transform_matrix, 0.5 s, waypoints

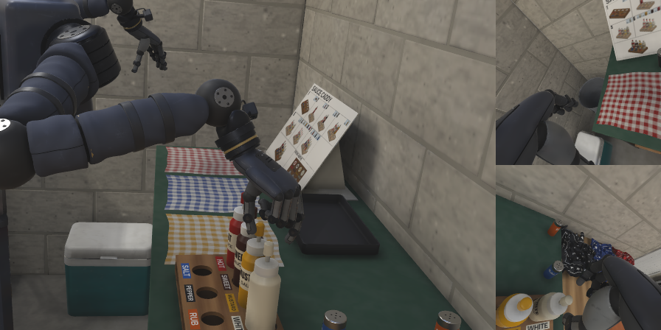R 262 -600 220, -3 -2 -100, 63 -78 0, 30, tips 15 16 124, 15 78 125, 6 43 74, -10 40 66, -21 39 59. L 429 376 302, 0 0 -100, -94 -34 0, 96, tips 15 12 123, 21 -106 124, 4 -106 125, -13 -107 122, -28 -104 102. Base. Camera -205 -1251 605, 51 80 -33, 86 -51 9
right matrix: 0.779 0.626 -0.028 0.262 0.625 -0.780 -0.025 -0.600 -0.038 0.002 -0.999 0.220; gripper: 0.030; thumb: 0.015 0.016 0.124; index: 0.015 0.078 0.125; middle: 0.006 0.043 0.074; ring: -0.010 0.040 0.066; little: -0.021 0.039 0.059
left matrix: 0.338 -0.941 0.001 0.429 -0.941 -0.338 -0.003 0.376 0.003 0.000 -1.000 0.302; gripper: 0.096; thumb: 0.015 0.012 0.123; index: 0.021 -0.106 0.124; middle: 0.004 -0.106 0.125; ring: -0.013 -0.107 0.122; little: -0.028 -0.104 0.102
base: 0.000 0.000 0.000

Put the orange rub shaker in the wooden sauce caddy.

right matrix: 0.769 0.640 -0.008 0.309 0.639 -0.769 -0.008 -0.628 -0.012 0.001 -1.000 0.251; gripper: 0.047; thumb: 0.015 0.005 0.124; index: 0.015 0.088 0.125; ring: -0.010 0.041 0.065
left matrix: 0.338 -0.941 0.001 0.430 -0.941 -0.338 -0.003 0.375 0.004 0.000 -1.000 0.302
